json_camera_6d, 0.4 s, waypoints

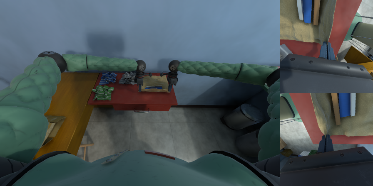R 256 -28 805, 0 82 58, 1 -58 82, 2. L 2 -28 803, 0 81 58, -1 58 -81, 2. Base. Head 0 52. Camera 1433, 0 -61 -79
{"right": {"position": [0.256, -0.028, 0.805], "rotation": [-1.000, -0.007, 0.011, 0.013, -0.575, 0.818], "gripper": 0.002}, "left": {"position": [0.002, -0.028, 0.803], "rotation": [1.000, 0.008, -0.012, -0.014, 0.579, -0.815], "gripper": 0.002}, "base": [0.000, 0.000, 0.000], "head": [-0.001, 0.900]}

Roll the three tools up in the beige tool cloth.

{"right": {"position": [0.255, -0.053, 0.809], "rotation": [-1.000, -0.007, 0.008, 0.011, -0.500, 0.866], "gripper": 0.000}, "left": {"position": [0.003, -0.055, 0.808], "rotation": [1.000, 0.007, -0.012, -0.014, 0.495, -0.869], "gripper": 0.000}, "base": [0.000, 0.000, 0.000], "head": [0.001, 0.899]}
